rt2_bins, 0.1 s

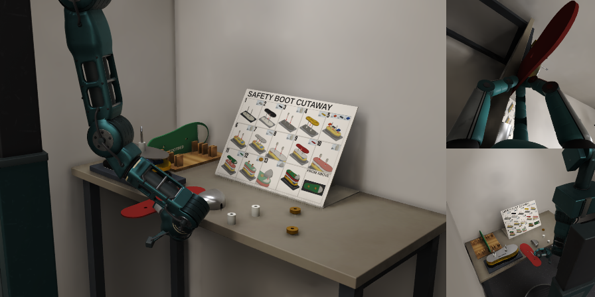R 294 46 67, 20 98 0, 0 0 100, 3, tips 0 -13 152, 7 4 152, -6 4 153. Base. Camera -418 -1321 662, 53 80 -27, 84 -55 0

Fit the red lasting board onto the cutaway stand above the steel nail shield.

0 128 128 128 128 128 128 200 128 135 122 121 124 118 135 123 117 128 128 128
